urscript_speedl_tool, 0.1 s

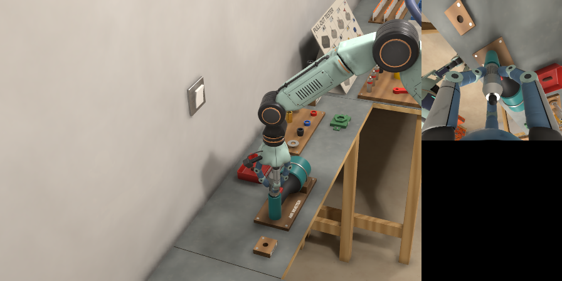R 99 1029 1341, -1 100 1, -6 -1 100, 24, tips 0 -19 146, 18 10 146, -17 11 146. Base. Camera 1983, -4 54 84, 100 8 0

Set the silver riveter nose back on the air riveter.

speedl(in_tool([0.000, 0.000, 0.004, -0.03, -0.01, 2.08]), a=5)
rq_move(239)
set_thumb([0.000, 0.000, 0.000])
set_index([0.000, 0.000, 0.000])
set_middle([0.000, 0.000, 0.000])
set_base([0.000, 0.000, 0.00])
